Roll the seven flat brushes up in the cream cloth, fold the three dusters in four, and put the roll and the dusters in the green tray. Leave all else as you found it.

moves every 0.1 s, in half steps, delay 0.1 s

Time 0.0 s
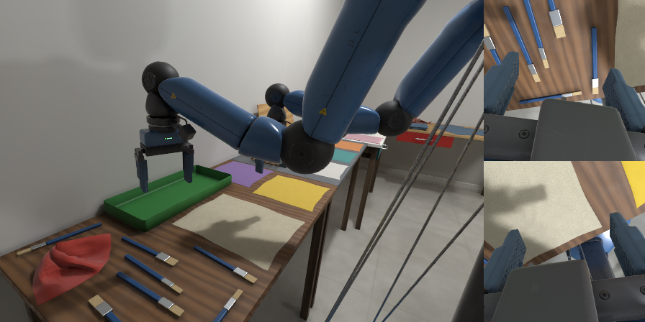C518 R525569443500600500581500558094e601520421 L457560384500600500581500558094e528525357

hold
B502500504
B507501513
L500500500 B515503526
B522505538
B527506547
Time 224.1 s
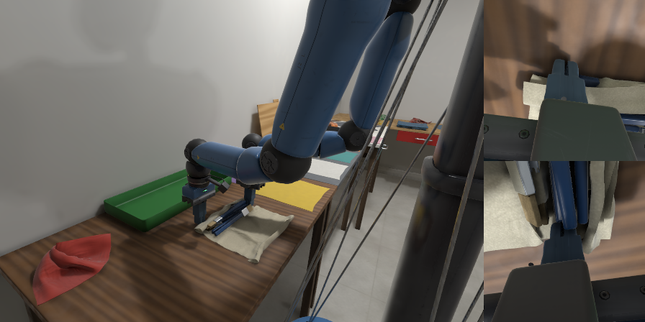C518 R510610457500600501416499554002e586536438 L469608423501600500560500580002e520533364

hold
L497508500
L494508502
L491508504
L489508506
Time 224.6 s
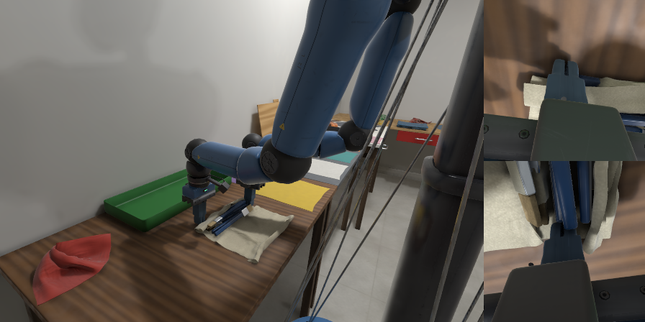C518 R510610457500600501416499554002e586536438 L469608423500600500560500580002e520533364

L488508507
L488508507
L488508504
L488508504
L491504504
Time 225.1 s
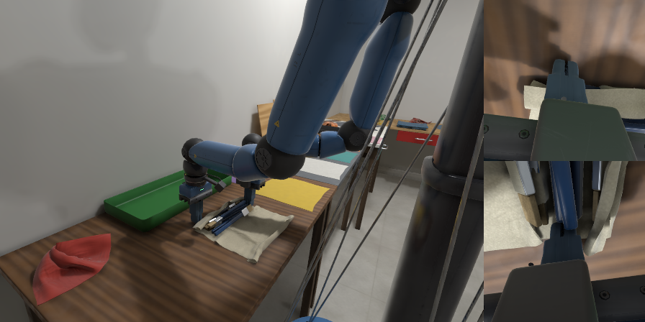C518 R509610457500600501416499554002e586536438 L466609425500600500560500580002e518532367

L490498507
L492498506
L492498506
L494498505
L496500501
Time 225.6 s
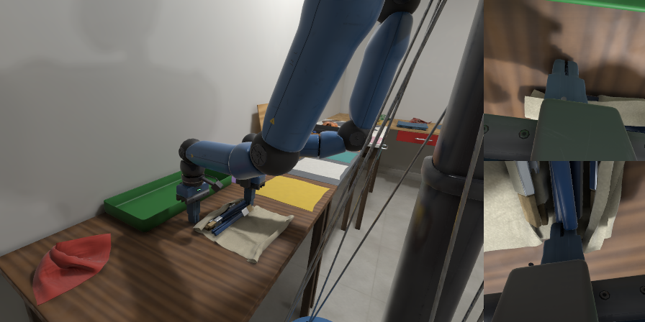C518 R509610457500600501416499554002e586536438 L463609426500600500560500580002e515531369

hold
L500500500
hold
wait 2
L501494502500498500500
L502488503
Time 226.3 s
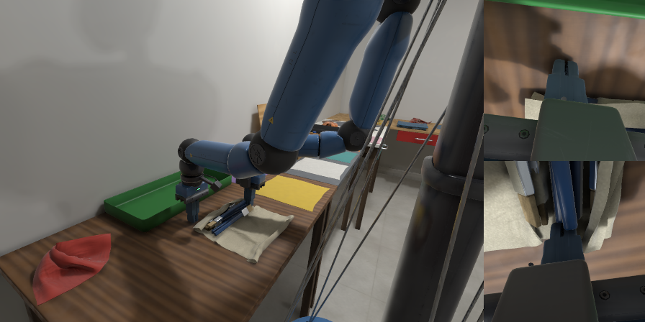C518 R509610457500600501416499554002e586536438 L463609427500600500560500580002e515531369

L506482505500498500500
L508480507499496498500
L509480508500496497500
L510482510502496499500
L515490514
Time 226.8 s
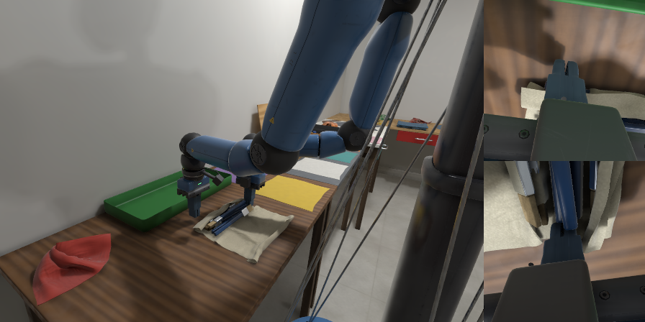C518 R509610457500600501416499554002e586536438 L465604428501600500557500582002e516531369

L520494517500498500500
L526496521500498500500
L531498524500498500500
L531498524500498500500
L531498524500498500500
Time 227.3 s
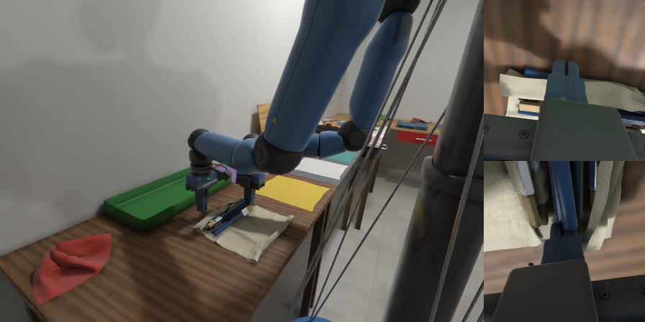C518 R509610457500600501416499554002e586536438 L471603434500600500555500583002e518531371

L526498521500498500500
L521500514500498500500
L514504509
L509508506
L505512504
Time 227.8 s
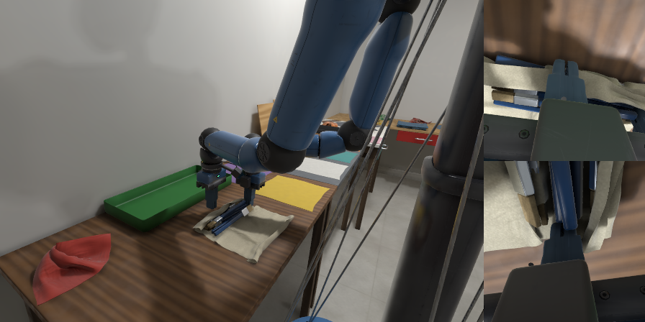C518 R509610457500600501416499554002e586536438 L477603438500600500554500584002e519531372

L504514502
L503514500
L500514500
L500514500
L500514500
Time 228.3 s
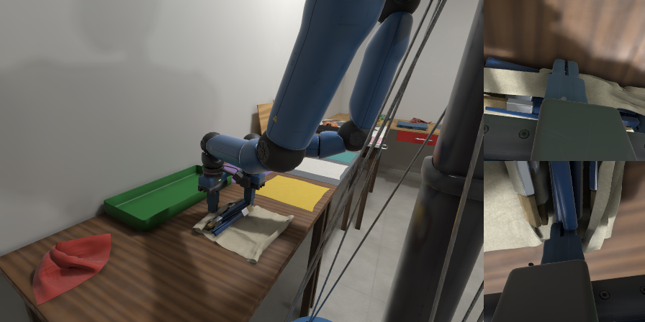C518 R509610457500600501416499554002e586536438 L478607439500600500554500584002e519531373

L500514500
L502516499
L500510500
hold
L502506499
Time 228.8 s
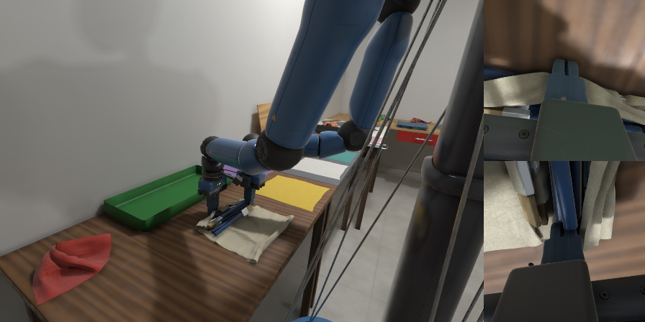C518 R509610457500600501416499554002e586536438 L478610439500600500554500584002e519530373

hold
hold
hold
hold
L499506498
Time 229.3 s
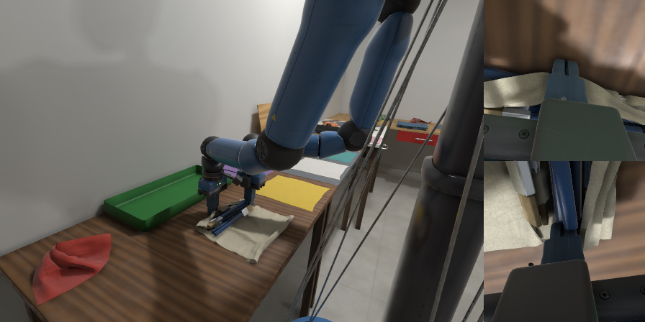C518 R509610457500600501416499554002e586536438 L478610439500600500554500584002e519530374

L497506500
L495506504
L492506503
L492506503
L491506504
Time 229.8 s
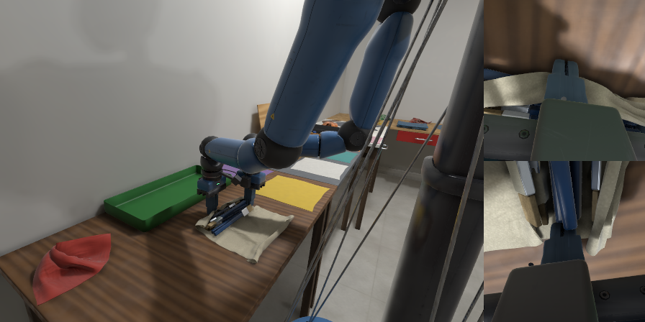C518 R509610457500600501416499554002e586536438 L477610440500600500554500584002e518530375

L488506507
L486506508
L484506509
L483506508
L483506508
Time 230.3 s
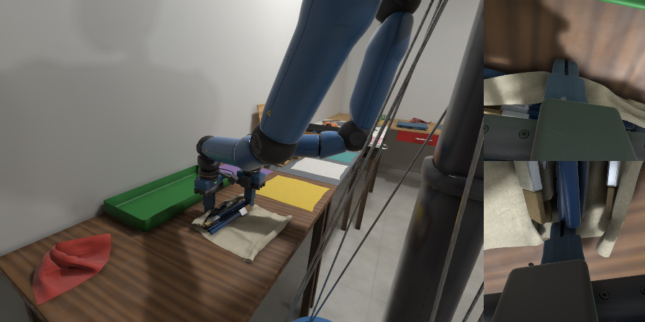C518 R510610457500600501416499554002e586536438 L474610442501600500554500584002e515528378

L483506508
L484506509
L484506509
L483506508
L483506508
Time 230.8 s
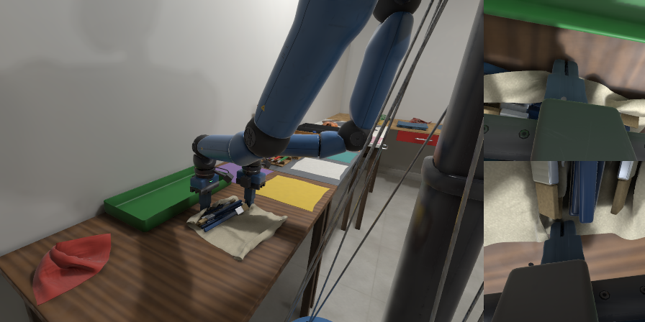C518 R510610457500600501416499554002e586536438 L470610444501600500554500584002e512525382

L486506508
L488506507
L486506508
L488506507
L488506504
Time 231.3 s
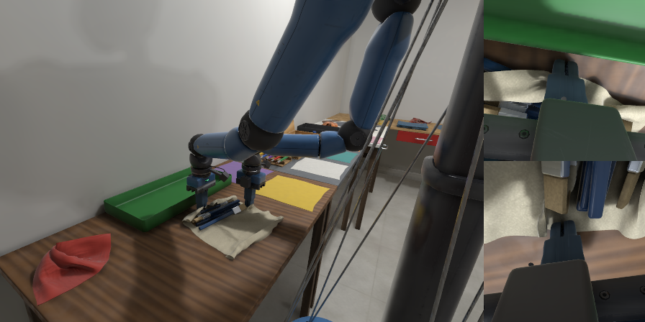C518 R510610457500600501416499554002e586536438 L467610446501600500554500584002e509523385

L488506504
L491506504
L494506502
hold
L496506501
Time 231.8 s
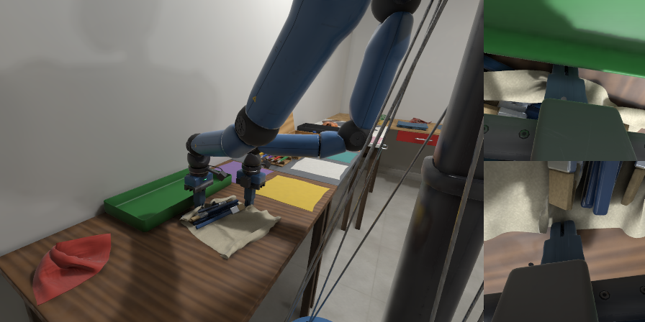C518 R510610457500600501416499554002e586536438 L465610447501600500554500584002e507522387

hold
hold
hold
L497498500
L499490498
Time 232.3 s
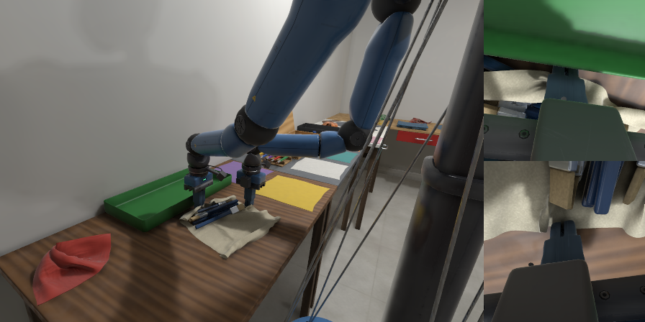C518 R510610457500600501416499554002e586536438 L465610447501600500554500584002e507521387

L497478500
L499470498
L502468499
L502468499501500502508
L499472496500508500500
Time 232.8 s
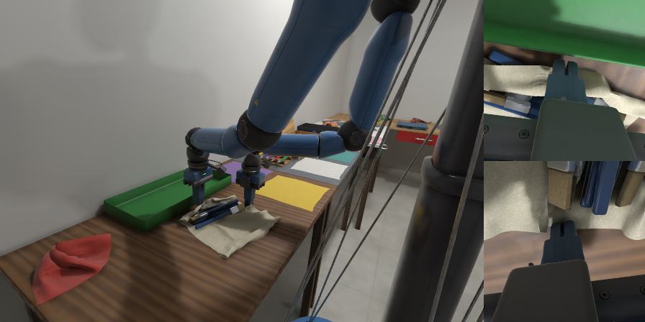C518 R509610457500600501416499554002e586536438 L465603447500600500554500584002e510524383

L498476491500516500516
L498476487500522500500
L498478481500526500509
L500478477500528500500
L500476473500530500508
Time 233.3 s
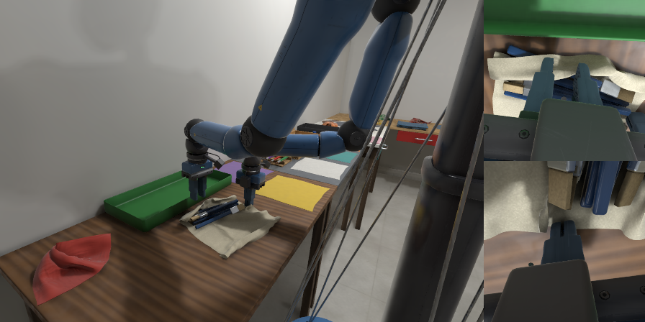C518 R509610457500600501416500554002e586536438 L464596443500600501569500573026e512527379

L498478471500530500500
L498482471500532500508
L500484470499532498500
L499484468499532498508
L498488471500532500500
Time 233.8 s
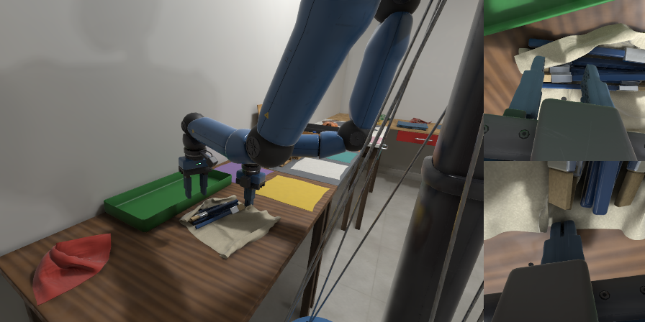C518 R509610457500600501416499554002e586536438 L464591435500600501587499549049e514530372

L501492474498532501505
L502494476498532501500
L502494476500532500505
L504496475500534500500
L504496475500536500505
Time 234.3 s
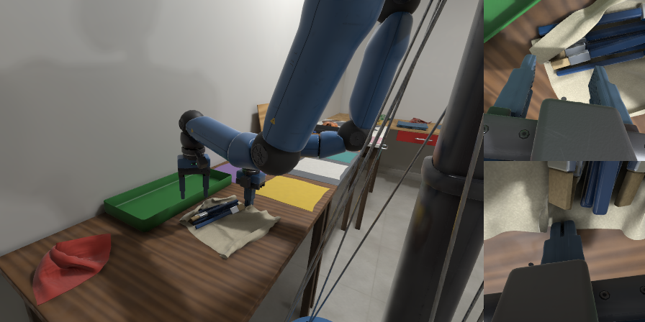C518 R509610457500600501416499554002e586536438 L464589428500600500598500520060e517532367

L505496474500536500500
L505496474500538500504
L505496474500538500500
L505496474500538500505
L505496474500538500500
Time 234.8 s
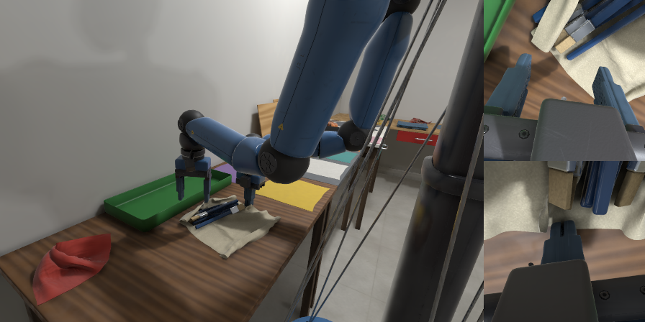C518 R509610457500600501416499554002e586536438 L465588422500600501599500487069e520534363

L504498475500536500505
L503498478500536500500
L506498478498536501505
L506498481498532501500
L504498482500530500505
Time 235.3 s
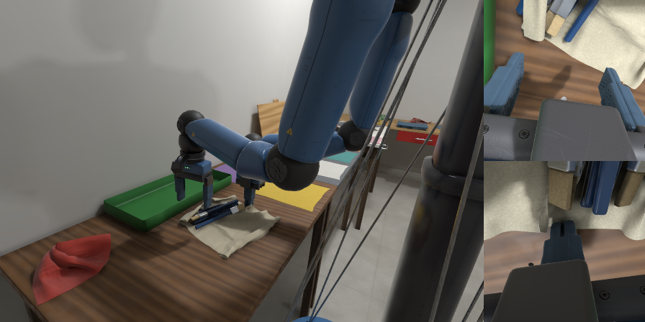C518 R509610457500600501416499554002e586536438 L467587414500600500587500451084e524535358

L504498485500530500500
L502500489499528498505
L501500492499524498500
L502498496500520500500
L502498499500512500500
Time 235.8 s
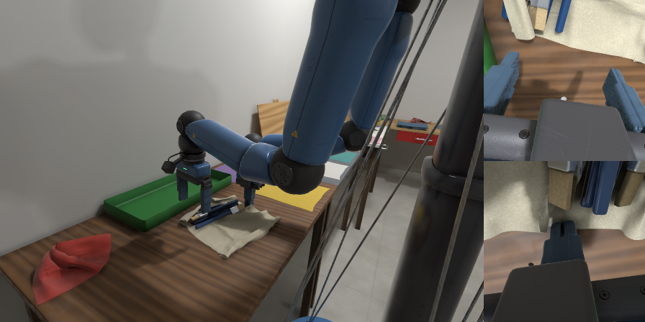C518 R509610457500600501416499554002e586536438 L467587411501600500571499430094e525535356

L500500500500504500500
hold
hold
L504506505500500500482
L507514510500500500464
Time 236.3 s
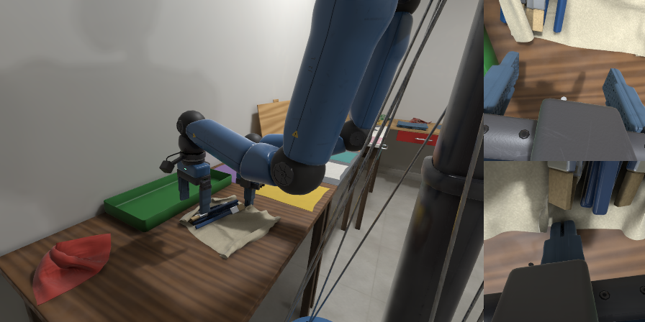C518 R509610457500600501416499554002e586536438 L467587411501600500569500427094e525535356

L510524517
L511532524501500502460
L512536526501500502461
L514538525500502500460
L510538520500502500471
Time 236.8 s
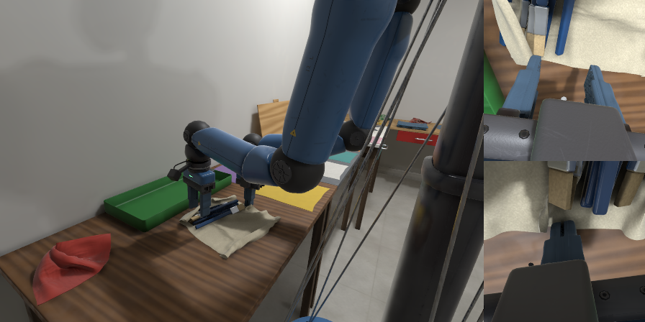C518 R509610457500600501416499554002e586536438 L471596417500600500568500427035e525535358

L507534512
L505530506
L501526502
L500524500
L500524500
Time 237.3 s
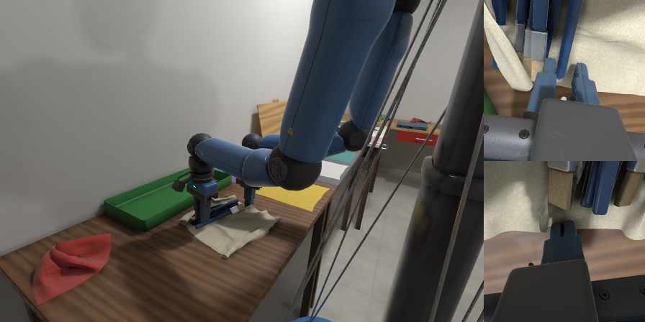C518 R509610457500600501416499554002e586536438 L472604419500600500568500427021e524535360

L500522500
L500518500
L500514500
L500516500
hold
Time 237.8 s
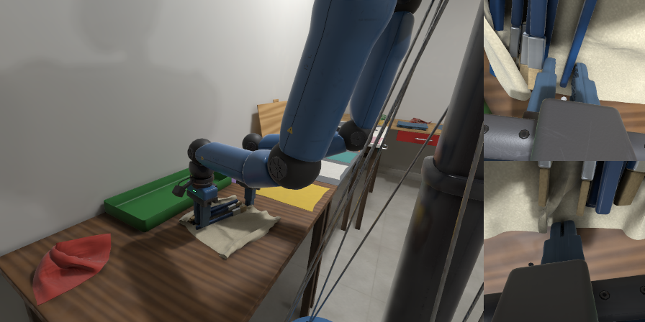C518 R510610457500600501416499554002e586536438 L472608419500600501568501427021e523534360

hold
hold
L502498499498500501479
hold
hold
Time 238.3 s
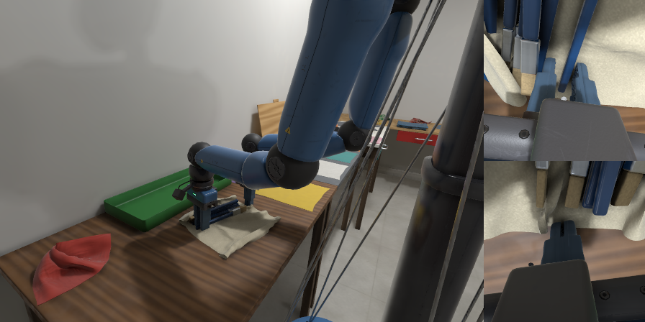C518 R509610457500600501416499554002e586536438 L472610419500600500568500427021e523535360

hold
hold
hold
hold
hold
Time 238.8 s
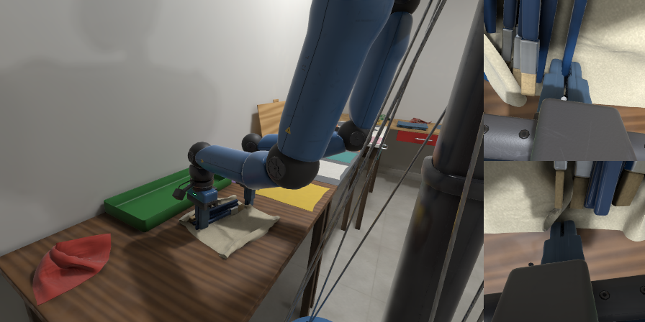C518 R509610457500600501416499554002e586536438 L472610419500600500568500427008e523535360

hold
hold
L500494500
L500490497
L502484496
L504478495
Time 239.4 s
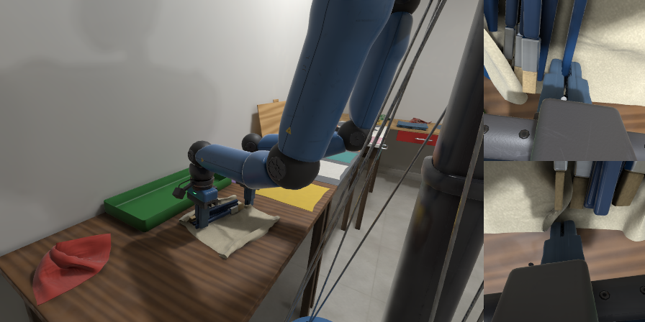C518 R509610457500600501416499554002e586536438 L472609419500600500568500427008e524535360

L504476495
L504478495
L502482496
L500488497
hold
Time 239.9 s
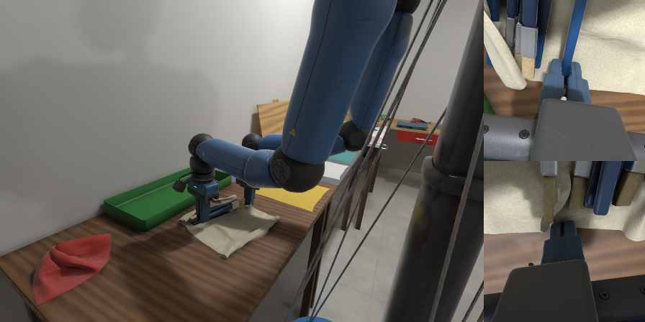C518 R509610457500600501416499554002e586536438 L472603418500600500568500427008e525535358

L500498500
hold
hold
L490496490505496504500
L478490477510494510500
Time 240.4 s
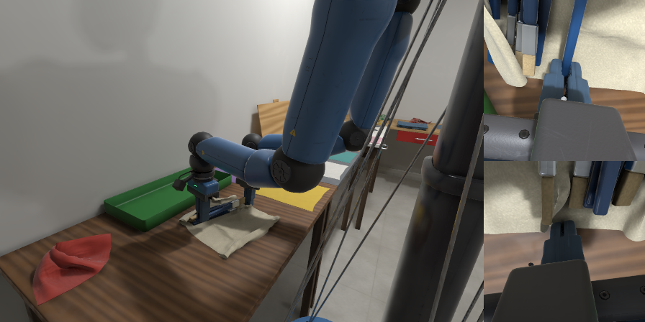C518 R509610457500600501416499554002e586536438 L472602417499600500568500427008e526535357

L463486457511494514500
L450482440510492517500
L440480430513490518500
L434482425513490518500
L434484425512492519500
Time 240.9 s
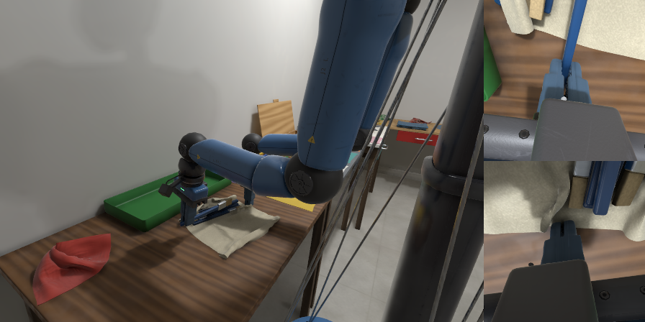C518 R509610457500600501416499554002e586536438 L459598403485598511572519434008e533537348

L437488429512492519500
L439496431513492518500
L437502429515492516500
L437510425515490516500
L434514425514490519500
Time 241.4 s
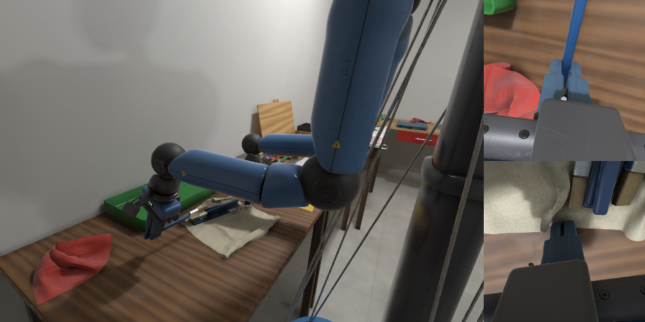C518 R509610457500600501416499554002e586536438 L443596385470593521573537442008e536537346

L437516429513492518500
L445518436514492515500
L457518452512492513500
L470518470510494513500
L486518485
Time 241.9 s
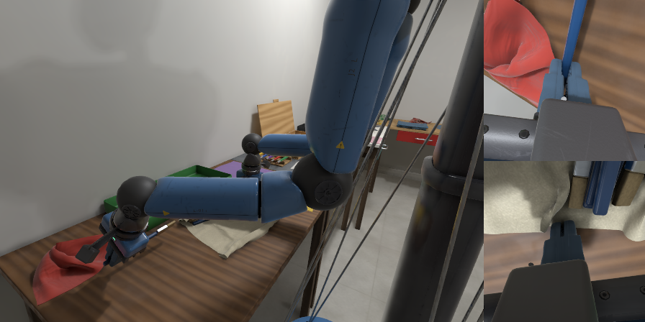C518 R509610457500600501416499554002e586536438 L427600367455584530570554454008e532537346

L496518495
L500518500
L501520502
L500514500
L500510500
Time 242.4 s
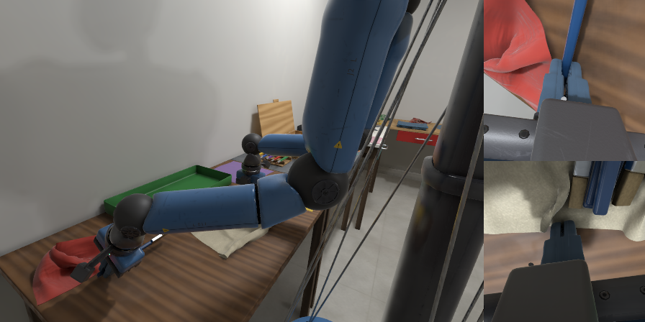C518 R509610457500600501416499554002e586536438 L426606365452582531569557456008e531537346

hold
L501502502501500502512
hold
L502500499
hold
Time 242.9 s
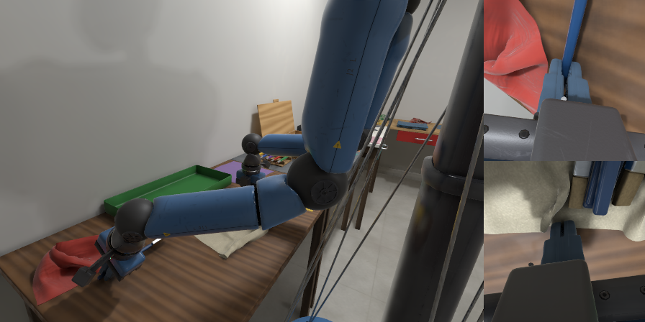C518 R509610457500600501416499554002e586536438 L426607365451581532568558456008e531537346

hold
hold
hold
hold
hold
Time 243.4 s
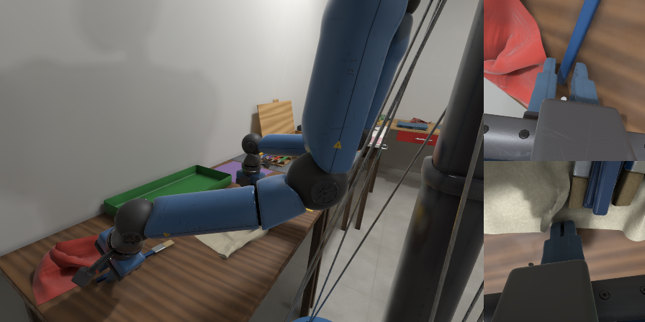C518 R509610457500600501416499554002e586536438 L426607365451581532569558456020e531537346

hold
L505492496
L511484494
L514478492
L515474494499500498500
L517476502496502495500
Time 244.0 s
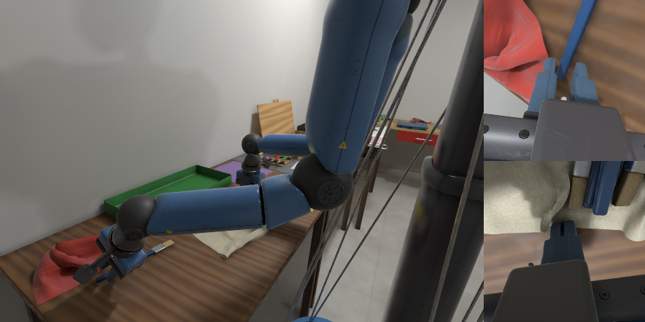C518 R509610457500600501416499554002e586536438 L428604364452582532569558456020e535537345

L520478517493504490503
L529480536490504487500
L538478551488504487500
L548478564486506485500
L554478572486508485500
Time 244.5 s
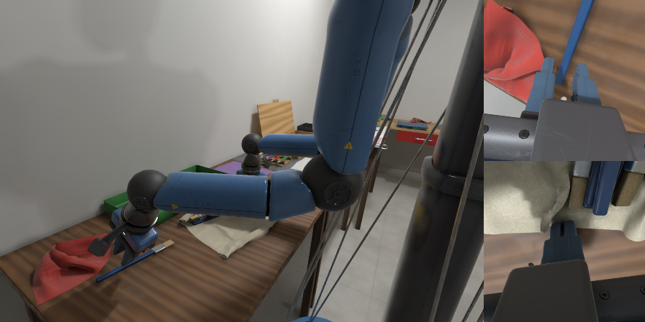C518 R509610457500600501416499554002e586536438 L436597373461589525572546449023e538537345

L556482575488508484500
L556486578487506482500
L553490575487506482500
L551494572488506484500
L547498570490506487500
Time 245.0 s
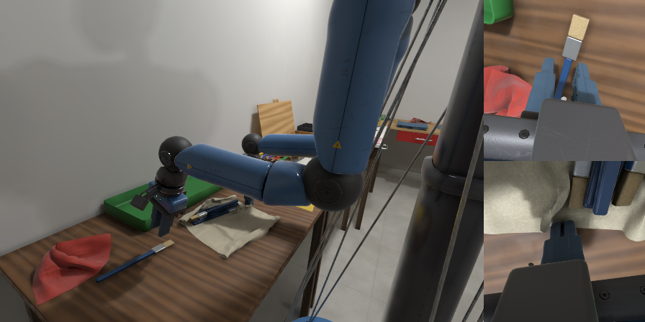C518 R509610457500600501416499554002e586536438 L451593393476596515574528439023e535537346

L544500569492506489500
L545502571494506489500
L548504574494506489500
L546504575493506488500
L543504575493506488500
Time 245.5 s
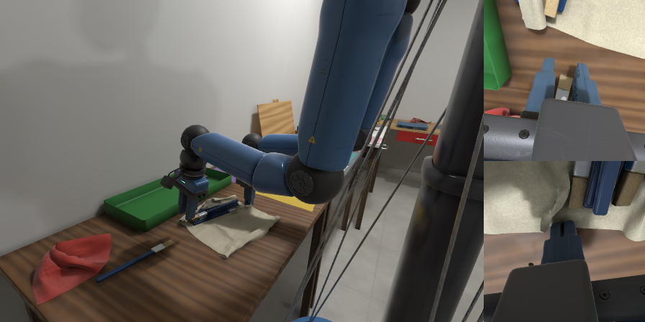C518 R509610457500600501416499554002e586536438 L464594413487599508573515434023e529536353

L542506573494506489500
L540506567494506489500
L536506558494506489500
L529506548496506491500
L522506536495504494500
